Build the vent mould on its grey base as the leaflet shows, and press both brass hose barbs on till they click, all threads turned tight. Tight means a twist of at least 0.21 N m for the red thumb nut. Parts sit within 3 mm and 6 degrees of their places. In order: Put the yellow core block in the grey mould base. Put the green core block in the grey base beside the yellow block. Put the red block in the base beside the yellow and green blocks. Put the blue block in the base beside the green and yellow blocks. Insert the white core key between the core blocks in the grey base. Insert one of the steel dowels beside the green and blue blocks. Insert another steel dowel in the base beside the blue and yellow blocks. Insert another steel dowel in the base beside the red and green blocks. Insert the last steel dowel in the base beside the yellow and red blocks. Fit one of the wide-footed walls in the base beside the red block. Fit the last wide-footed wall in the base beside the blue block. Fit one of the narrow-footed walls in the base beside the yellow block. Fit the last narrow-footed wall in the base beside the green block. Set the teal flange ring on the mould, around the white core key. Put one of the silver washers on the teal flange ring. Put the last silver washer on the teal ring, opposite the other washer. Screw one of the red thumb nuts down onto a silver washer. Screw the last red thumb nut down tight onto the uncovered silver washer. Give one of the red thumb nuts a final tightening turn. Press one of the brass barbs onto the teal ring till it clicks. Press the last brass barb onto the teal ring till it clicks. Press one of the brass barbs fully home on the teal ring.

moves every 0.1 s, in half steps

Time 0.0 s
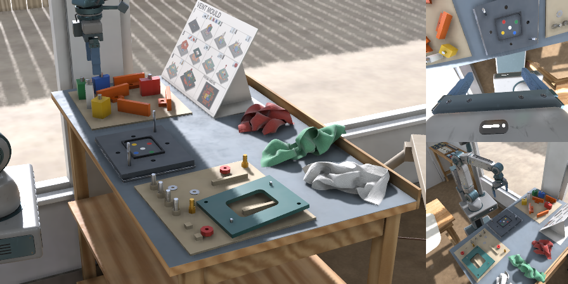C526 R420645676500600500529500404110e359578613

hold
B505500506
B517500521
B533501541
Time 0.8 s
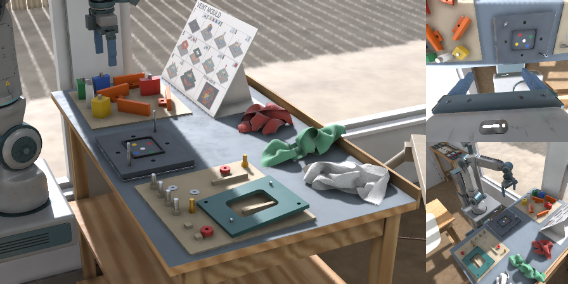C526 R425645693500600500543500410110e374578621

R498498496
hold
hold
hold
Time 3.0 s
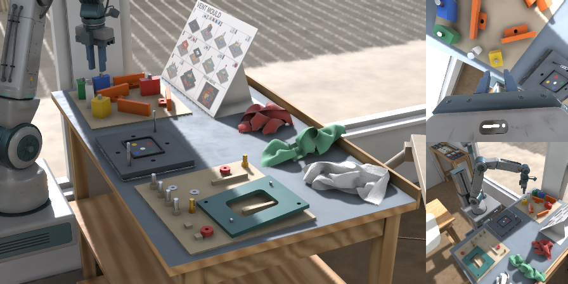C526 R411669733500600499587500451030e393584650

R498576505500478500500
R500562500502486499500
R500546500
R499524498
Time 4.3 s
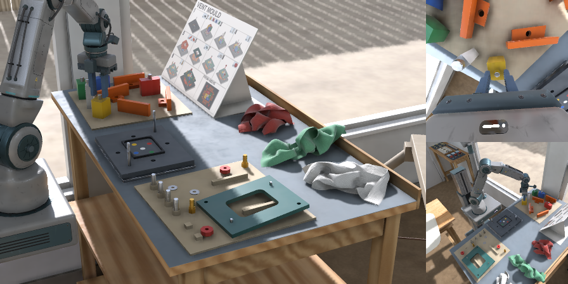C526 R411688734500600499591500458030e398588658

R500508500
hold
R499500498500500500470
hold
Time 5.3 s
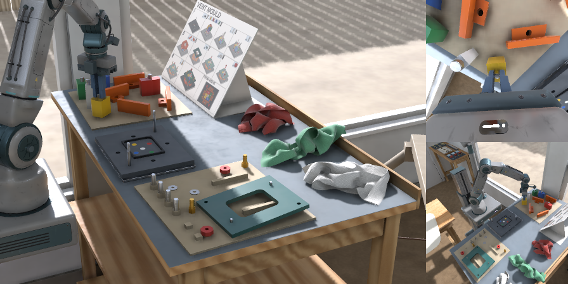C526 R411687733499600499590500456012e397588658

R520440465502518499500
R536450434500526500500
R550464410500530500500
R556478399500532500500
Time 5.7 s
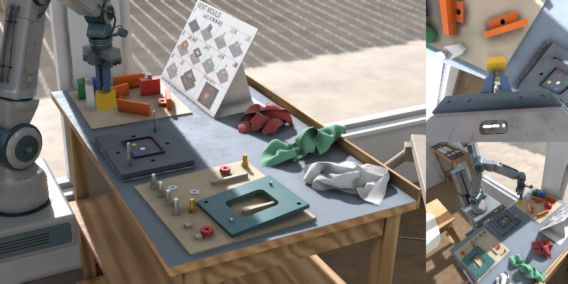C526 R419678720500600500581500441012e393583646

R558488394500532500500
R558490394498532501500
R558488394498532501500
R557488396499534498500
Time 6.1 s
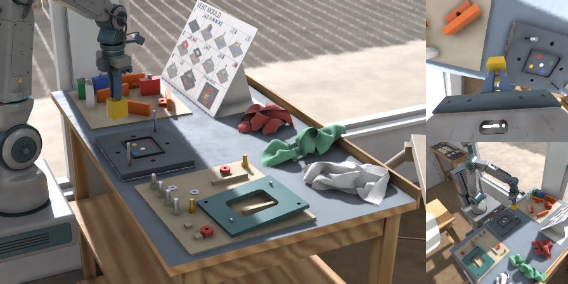C526 R430676699499600500566501425012e387579634

R558488394499534498500
R557490396499532498500
R554498404500530500500
R546508416500526500500
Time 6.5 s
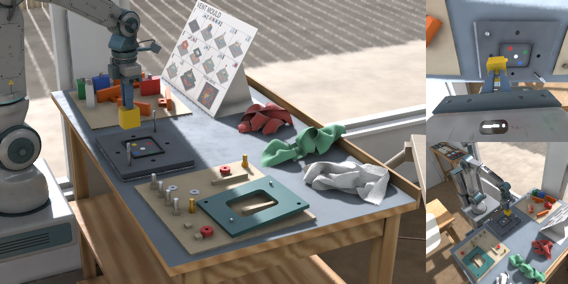C526 R441675679500600500548500412012e382578626

R530522445498520501500
R515530474497512499500
R503524492
R499510498500502500500
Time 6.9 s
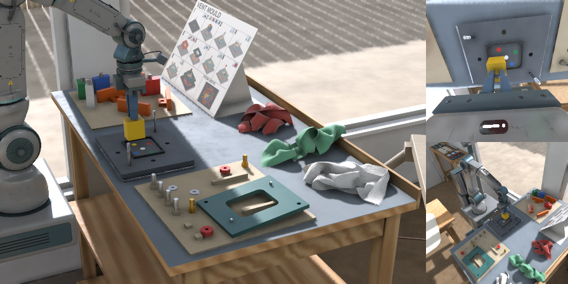C526 R444680673500600499541499409012e383578626

hold
hold
R503514501
R503526503501500502500
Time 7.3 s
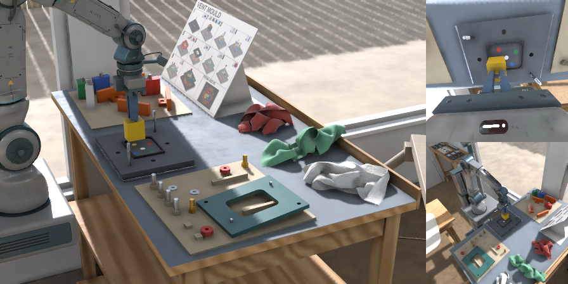C526 R444682673499600499541500409012e384578626

R503530501
R500522500
R496514500
R495510502
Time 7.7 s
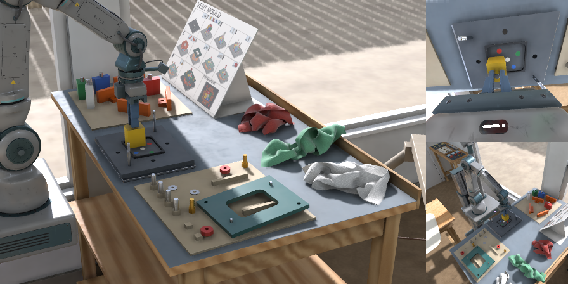C526 R444686674499600500541500409012e387579628

hold
hold
hold
R498502501500500500510
R500502500500500500508
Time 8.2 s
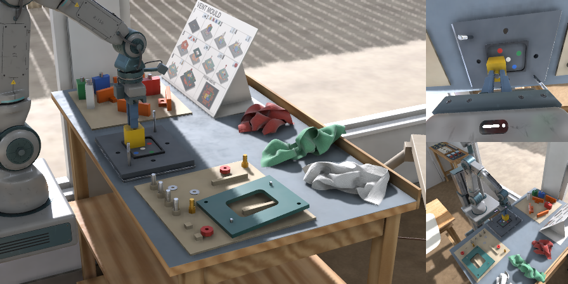C526 R444686674499600500541500409022e387579628

hold
hold
R500496500
R498476501500498500500
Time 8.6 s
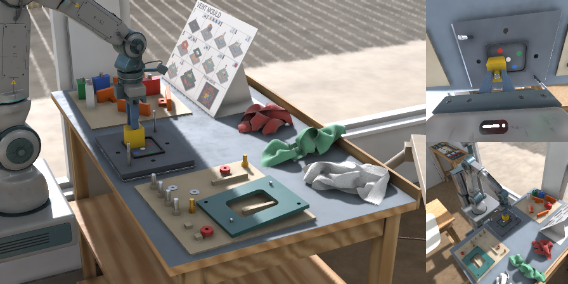C526 R444686674499600500541500409020e387579628

R496454506500494500500
R486442528500486500500
R472448556500478500510
R458466582500472500500
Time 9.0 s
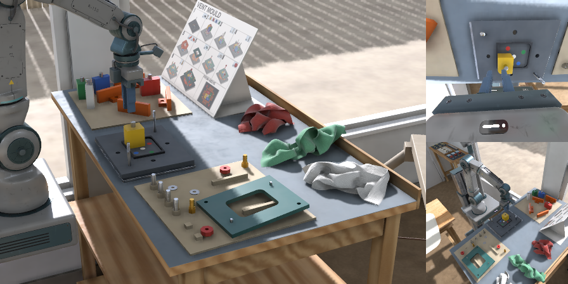C526 R440676681499600500551500414030e383578627

R447486598500470500500
R445498603500470500500
R444502606500472500500
R445500603501472502500
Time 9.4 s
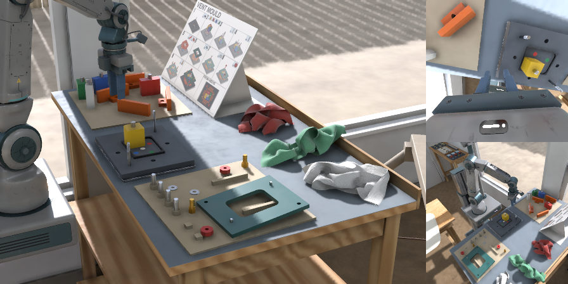C526 R429675702499600499567500426030e387579633

R445500603501470502500
R445500603502470499500
R443500604502470499500
R443500604502470499500
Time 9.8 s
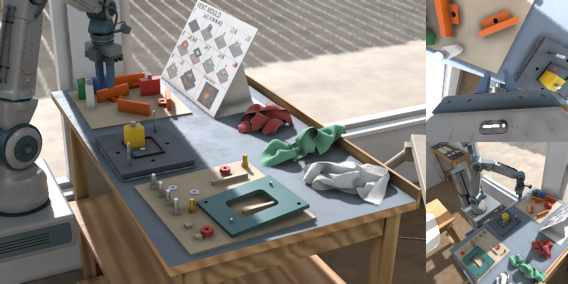C526 R418675722499600499581500441030e392582644

R446500605501470502500
R445500603500470500500
R443500604502470499500
R443500604502470499500
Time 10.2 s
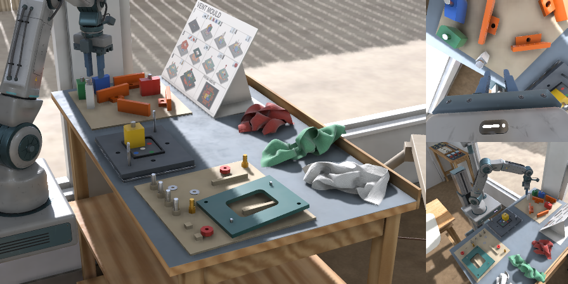C526 R407675743500600499591500459030e396588658

R443500604503470501500
R445500603500472500500
R446500600500472500500
R450508594502472499500
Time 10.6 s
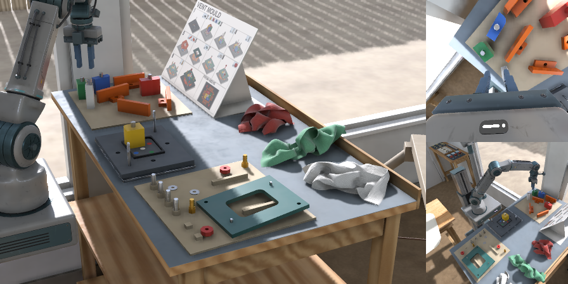C526 R396675764499600499598500478030e397598676

R457520580502476499500
R472530552502482499500
R486532524502490499500
R498522505503496501500
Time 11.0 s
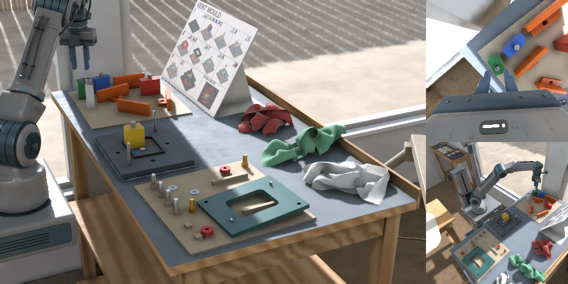C526 R391680773500600500599500489030e396606686

hold
hold
hold
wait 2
R500522500
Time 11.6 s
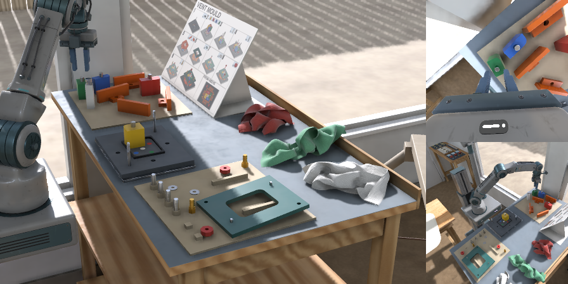C526 R391681773500600500599501489030e396606686

R500542500
R500550500
R500536500
R499518498
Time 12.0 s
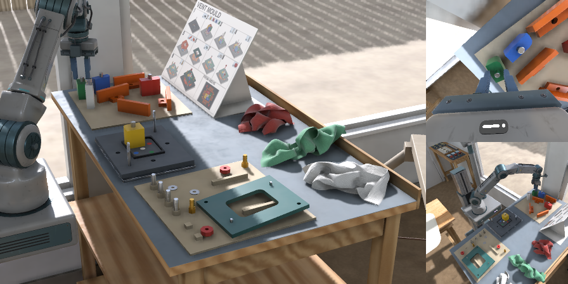C526 R391689773499600500599501489030e397608688

hold
hold
R500500500500500500470
hold
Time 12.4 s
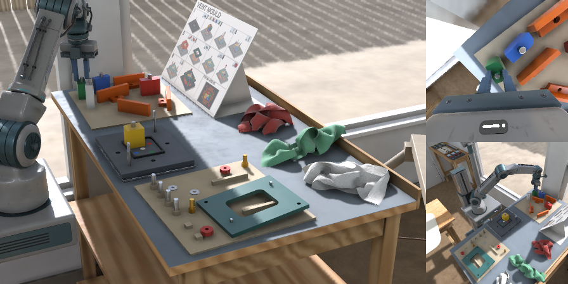C526 R391690773500600500599500489012e397608688

R500500500
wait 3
R500476500
R500450500
R500418500
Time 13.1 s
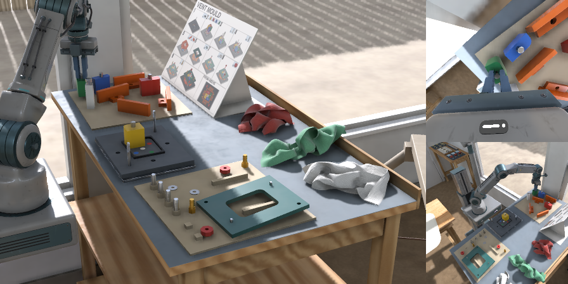C526 R391686773499600500599501489012e396607687

R503402497500504500500
R512396482500516500500
R523404459500528500500
R542432431500534500500
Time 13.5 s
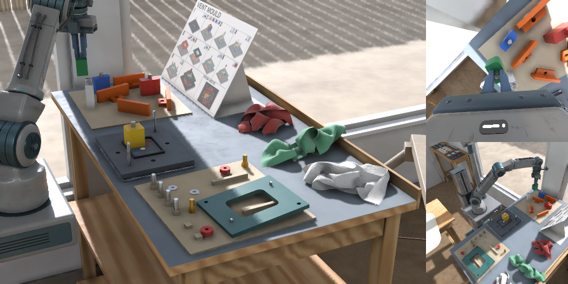C526 R393667770500600500598500480012e395602681

R553462413500534500500
R559486402500534500500
R560492399500534500500
R560494397498534501500
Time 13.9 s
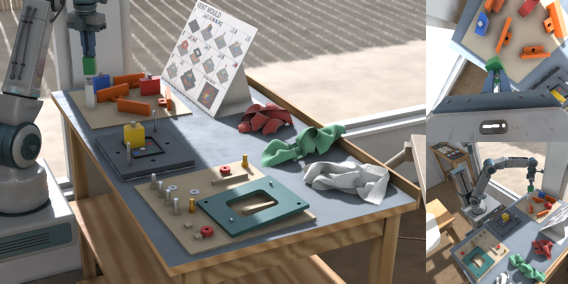C526 R404662751500600501590501457012e395590664

R559494400498534501500
R559496400498534501500
R559496400500534500500
R560494399500534500500
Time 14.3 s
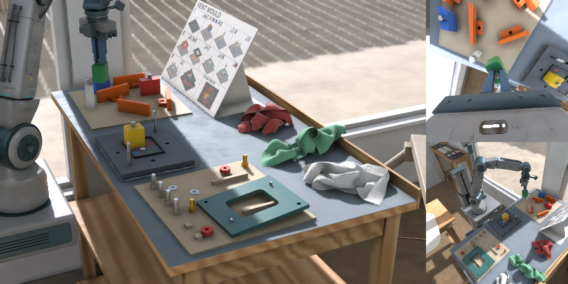C526 R415661731499600500578501437012e392583648

R560494399500534500500
R560494399498534501500
R559496400497534499500
R559496400497534499500
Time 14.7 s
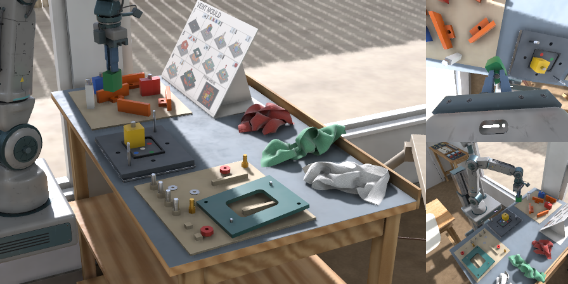C526 R427660711499600500561501421012e387579635

R559496400500534500500
R560494399500534500500
R560494399500534500500
R559496400497532499500
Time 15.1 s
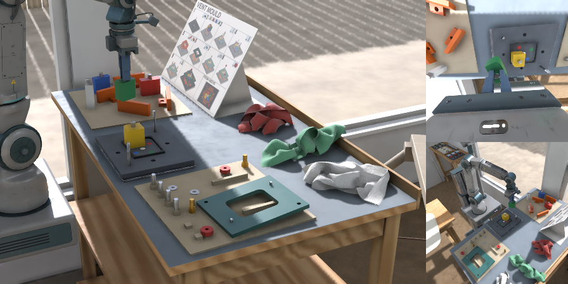C526 R439659691499600501540501409012e382578627

R559496402497532499500
R559498402498534501500
R558502404500534500500
R547522418500530500500
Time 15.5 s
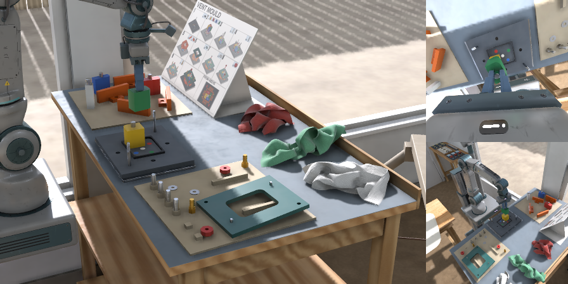C526 R451659671499600500518500402012e381578623

R536542438499526498500
R521550464499518498500
R511542484500512500500
R501524497
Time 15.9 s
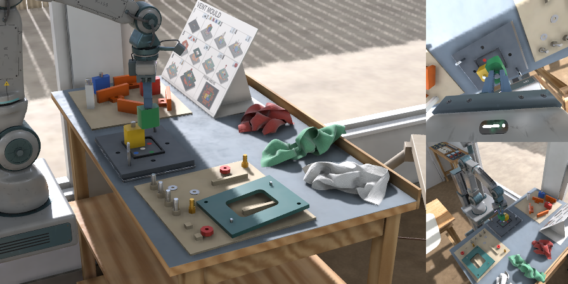C526 R456668662500600500505500400012e383578624

hold
hold
hold
R500518500
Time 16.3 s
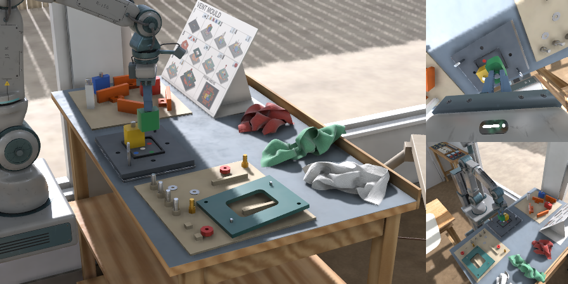C526 R456669663500600500504500400012e383578624

R500542500
R500568500
R501578502
R500562500
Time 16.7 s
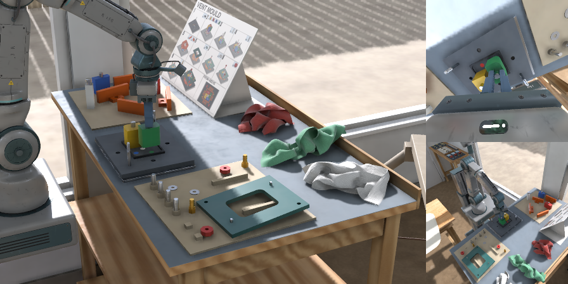C526 R456682663499600500504500400012e388579627

R502538499
R503516497
R505510498
hold
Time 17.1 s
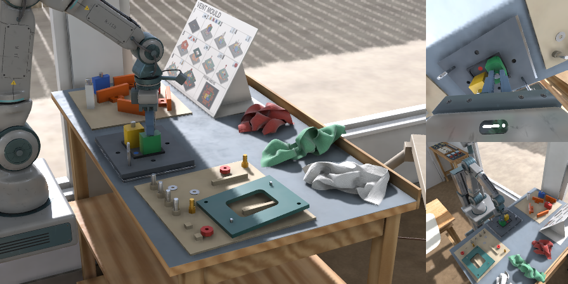C526 R457686662500600500504500400012e391579628

hold
hold
R500500500500500500510
R500500500500500500508
hold
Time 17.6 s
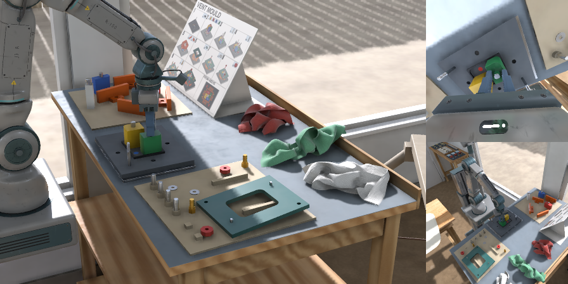C526 R457686662500600500504500400020e391579629

hold
R500496500
R500474500
R501452506
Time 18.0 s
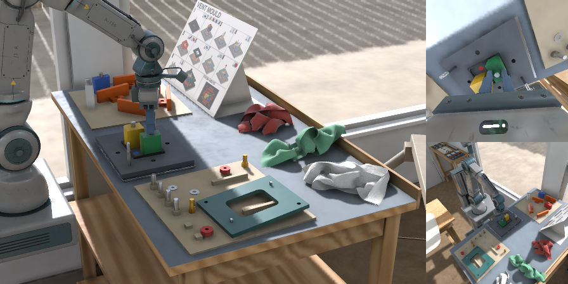C526 R457683662500600500504500400020e390579628

R496442535499500498500
R493448569499498498510
R489468599499498498500
R488488612501500497500
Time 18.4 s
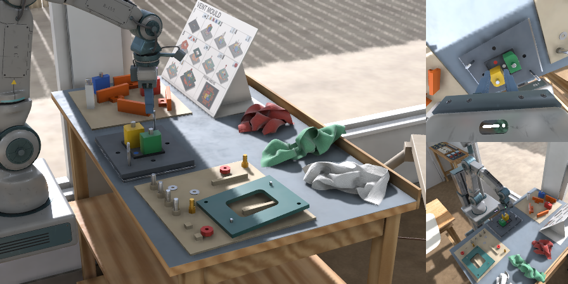C526 R455674677501600500505500400030e389579629

R487500619
R486500622500500496500
R486500622
R486500622501500497500
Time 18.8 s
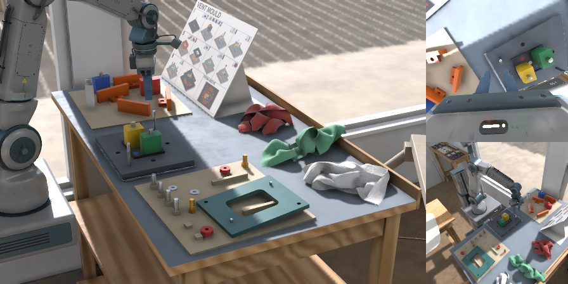C526 R453675701503600500504499400030e396581639

R488502621501500497500
R488502621
R488500621501500497500
R488500621503500497500
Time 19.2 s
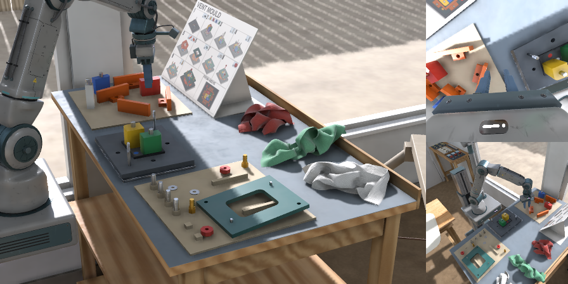C526 R450675725505600500504499400030e403587652

R486500622503500497500
R485500620500500496500
R488500621500500496500
R486500622
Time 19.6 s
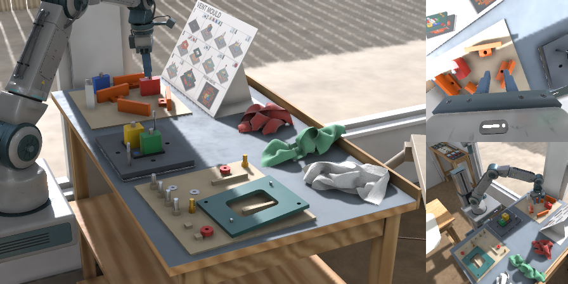C526 R448675750507600500504499400030e407597669

R486500622503500497500
R487502619
R488508610501500497500
R491518598501500497500
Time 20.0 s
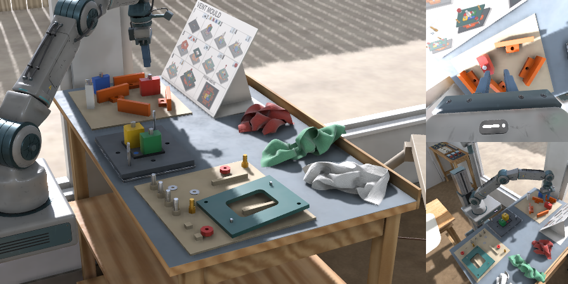C526 R445676772508600500504499400030e409613688

R493528564
R499534531
R501522508
hold
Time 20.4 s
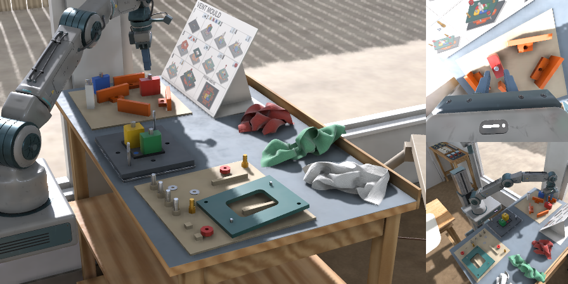C526 R445681779509600500504500400030e409624696

R500500500
hold
hold
hold
R503522501
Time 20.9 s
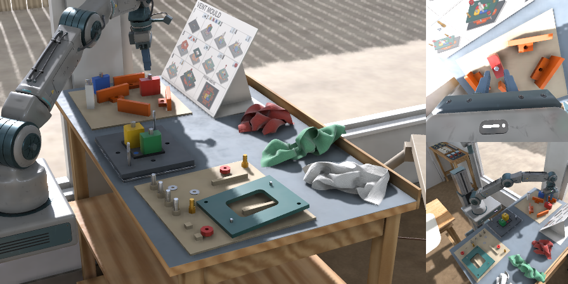C526 R445681779509600500504500400030e409623695

R505542502499498498500
R507548501
R504534500
R504516498
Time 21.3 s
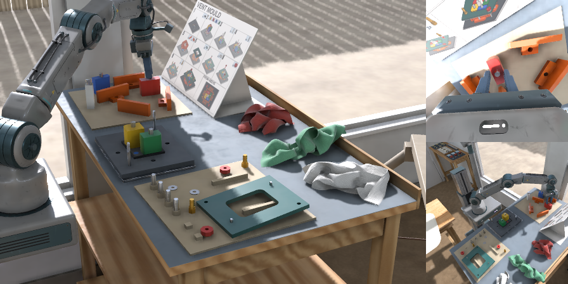C526 R446689779510600500505500400030e410625696

R502508499
hold
R500498500500500500470
R500498500
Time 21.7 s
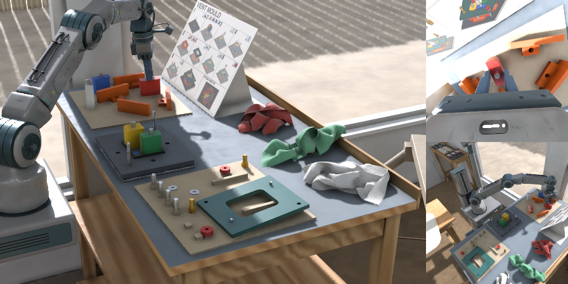C526 R446690779510599500505500400018e410625696

hold
hold
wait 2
R497478499502496499500
R495454493502490499500
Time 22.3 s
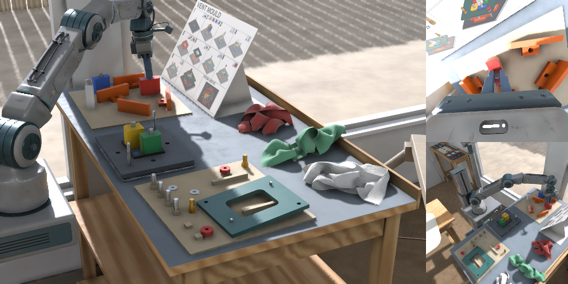C526 R446688779510599501506500400012e410625696

R495434474500478500500
R501434452498466501500
R505448428500460500500
R508466409500458500500
